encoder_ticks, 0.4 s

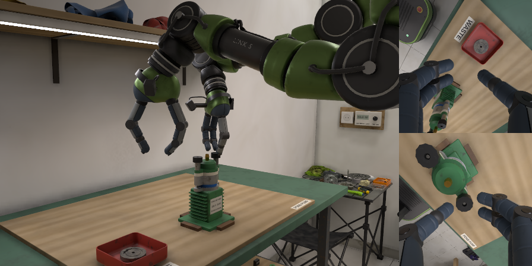R joints -15 45 38 25 -109 45, 641 -35 209, 6 -3 -100, 88 -46 7, 32, tips 0 -25 145, 12 24 146, -12 24 147. L joints -2 9 102 -22 -77 -147, 569 244 254, 0 0 -100, 84 54 0, 32, tips 0 25 145, 12 -24 147, -12 -24 147. Torso joints 834. Base. Camera 60 715 366, 64 -76 -12, -76 -65 0
1880,2559,2483,2331,804,2564,32,0,-25,145,12,24,146,-12,24,147,2024,2146,3214,1798,1166,373,32,0,25,145,12,-24,147,-12,-24,147,834,0,0,2048

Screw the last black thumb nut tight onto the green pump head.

1820,2636,2328,1923,786,1842,32,0,-25,144,12,24,146,-12,24,147,2024,2146,3215,1798,1166,373,32,0,26,145,12,-24,147,-12,-24,147,834,0,0,2048
